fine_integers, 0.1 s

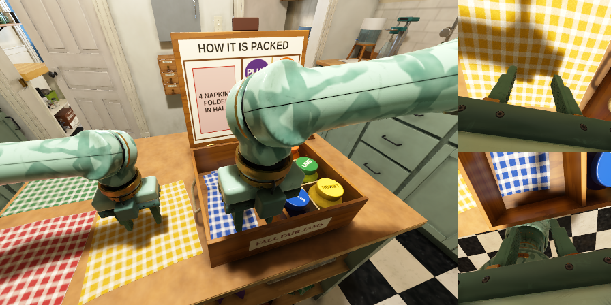R 369 -42 154, 1 0 -100, 27 -96 0, 46. L 426 205 50, 0 0 -100, 28 -96 0, 54. Base. Head 0 38. Camera 200 0 437, 79 0 -62, 0 -100 0
36916,-4223,15431,-31115,-4333,-139,4573,42576,20500,5015,-31085,-4408,-55,5385,0,0,0,14,6646

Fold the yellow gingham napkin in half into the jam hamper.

36931,-4225,15414,-31123,-4329,-104,4573,47065,21832,5118,-31038,-4392,-141,5035,5,23,0,40,6635
